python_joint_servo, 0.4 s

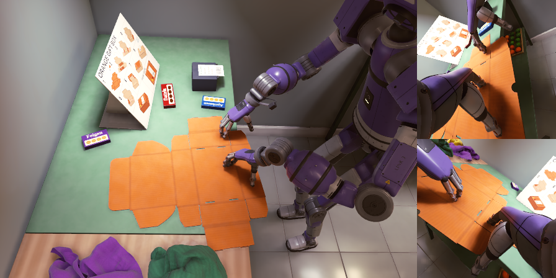R joints 32 24 -32 110 16 -72 32, 452 -90 821, -7 11 -99, 99 15 -5, 96, tips 15 -12 123, 21 106 124, 5 109 125, -13 107 122. L joints 45 36 -47 104 36 -59 -17, 475 105 819, 20 19 -96, -53 85 6, 96, tips 15 12 123, 19 -104 125, 5 -105 125, -13 -107 122. Torso joints 478. Base. Camera 729 719 1773, -13 -63 -77, -99 12 6
right.servo_j([0.553, 0.423, -0.559, 1.912, 0.281, -1.259, 0.556])
right.gripper.move(0.096)
right.move_thumb(0.015, -0.012, 0.123)
right.move_index(0.021, 0.106, 0.124)
right.move_middle(0.005, 0.109, 0.125)
right.move_ring(-0.013, 0.107, 0.122)
left.servo_j([0.784, 0.620, -0.815, 1.807, 0.631, -1.023, -0.293])
left.gripper.move(0.096)
left.move_thumb(0.015, 0.012, 0.123)
left.move_index(0.019, -0.104, 0.125)
left.move_middle(0.005, -0.105, 0.125)
left.move_ring(-0.013, -0.107, 0.122)
torso.move(0.478)
base.move(0.000, 0.000, 0.000)

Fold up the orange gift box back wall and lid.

right.servo_j([0.587, 0.416, -0.559, 1.887, 0.311, -1.286, 0.542])
right.move_middle(0.004, 0.101, 0.127)
left.servo_j([0.796, 0.610, -0.813, 1.809, 0.629, -1.055, -0.272])
left.move_index(0.024, -0.105, 0.124)
left.move_middle(0.004, -0.106, 0.125)
